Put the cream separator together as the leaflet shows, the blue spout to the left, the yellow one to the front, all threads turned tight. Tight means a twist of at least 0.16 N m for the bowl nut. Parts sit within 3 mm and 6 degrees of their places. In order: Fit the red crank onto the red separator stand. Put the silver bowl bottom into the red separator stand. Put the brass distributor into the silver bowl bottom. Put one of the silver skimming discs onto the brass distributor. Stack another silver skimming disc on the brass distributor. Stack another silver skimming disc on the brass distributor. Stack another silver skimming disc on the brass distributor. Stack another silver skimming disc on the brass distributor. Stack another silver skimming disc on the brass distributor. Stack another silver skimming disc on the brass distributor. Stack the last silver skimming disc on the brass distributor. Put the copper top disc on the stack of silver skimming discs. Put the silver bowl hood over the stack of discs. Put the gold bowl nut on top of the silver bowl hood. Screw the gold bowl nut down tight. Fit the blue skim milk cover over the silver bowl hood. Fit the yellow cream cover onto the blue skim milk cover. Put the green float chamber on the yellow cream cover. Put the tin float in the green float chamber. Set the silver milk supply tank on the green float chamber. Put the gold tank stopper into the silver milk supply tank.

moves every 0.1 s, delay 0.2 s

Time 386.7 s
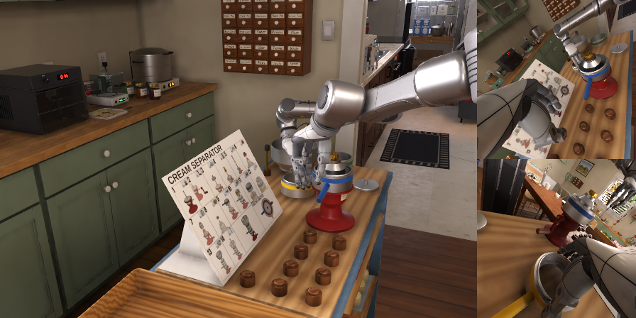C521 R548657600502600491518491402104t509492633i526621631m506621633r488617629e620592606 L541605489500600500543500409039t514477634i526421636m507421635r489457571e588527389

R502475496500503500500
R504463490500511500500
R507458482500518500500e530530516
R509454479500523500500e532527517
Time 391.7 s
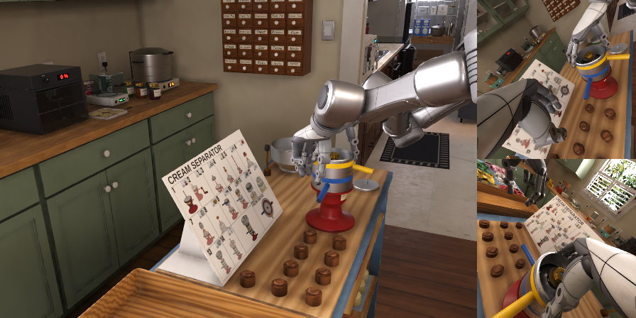C521 R566616544494600497401493485104t509490633i526622631m506622633r488618628e638615607 L541605489500600500543500409039t514477634i526421636m507421635r489457571e588527389

R501486498t500497498i500503497m500503498r500503498
R501473501t499491496i500505496m500505496r501507495
R504469514500498500500t498488495i499505495m500505494r501509494
R508476530500495500500t499490496i499503497m500503496r501506496
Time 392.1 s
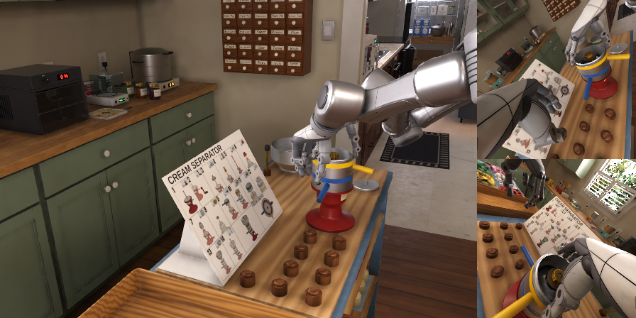C521 R567612544494600497401494485104t509489631i526624629m506624631r488621627e637614607 L541605489500600500543500409039t514477634i526421636m507421635r489457571e588527389

R512491543500493500500t499494498i499501499m500500498r500502499
R514506549500492500500
R515516551500491500500t500498499i500499501
R514520550500491501500
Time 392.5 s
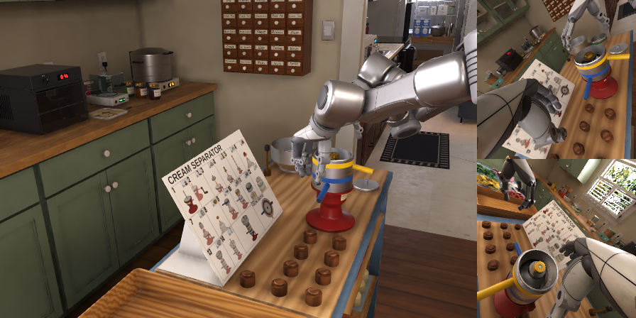C521 R570605558494600496403493478104t507477627i525627625m506627627r489628622e639610615 L541605489500600500543500409039t514477634i526421636m507421635r489457571e588527389

R514523548500492501500
R514524547501492500500
R513524548501492500500
R513524548500491500500
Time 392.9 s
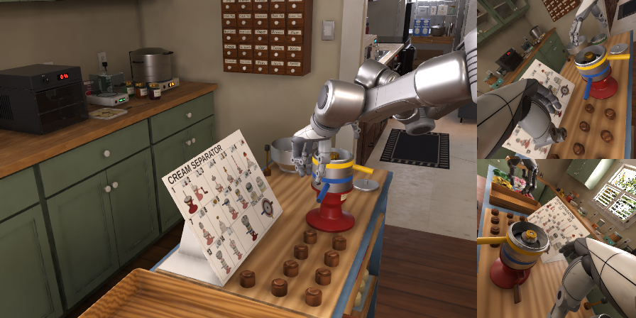C521 R575613580493600495407492465104t507476626i525627626m506627626r488627622e658612630 L541605489499600500543500409039t514477634i526421636m507421635r489457571e588527389

R513524548500491501500
R513525548500492501500
R513525548500492500500
R514524548500492500500
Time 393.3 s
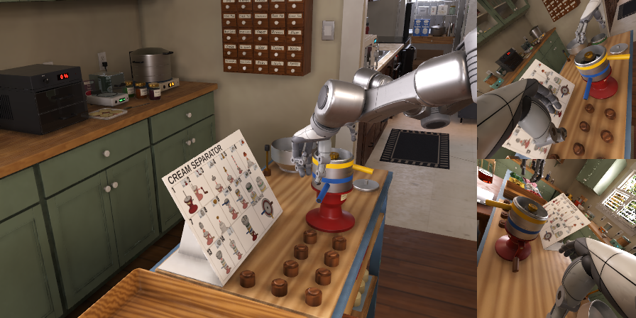C521 R580625603493600495413491452104t507476626i525626626m506627626r488627622e681609642 L541605489499600500543500409039t514477634i526421636m507421635r489457571e588527389

R513524548500492500500e529490510
R513524548501492500500e523492508
R513524548501492500500
R514524547501492501500
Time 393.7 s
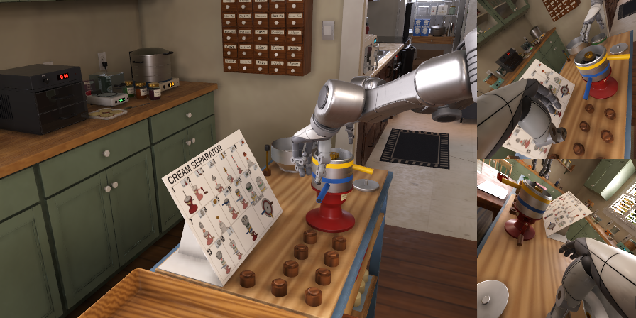C521 R585633622493600494418491443104t507476626i525626626m506627626r488627622e690605647 L541605489499600500543500410039t514477634i526421636m507421635r489457571e588527389

R513523546500492501500
R512521543501492500500
R510517535501494500500
R507512524501496500500
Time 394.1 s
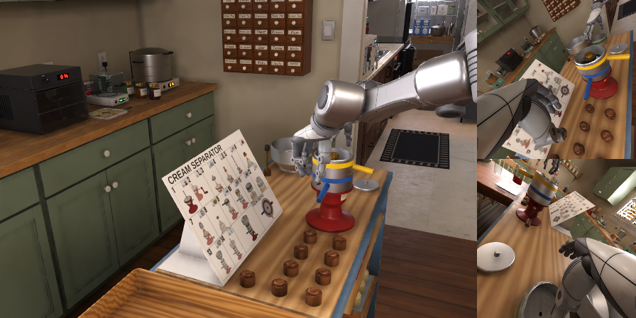C521 R590643642493599493426490433104t507476626i525626626m506627626r488627622e695602649 L541605489499600500543500410039t514477634i526421636m507421635r489457571e588527389

R504507511
R502502502
hold
hold
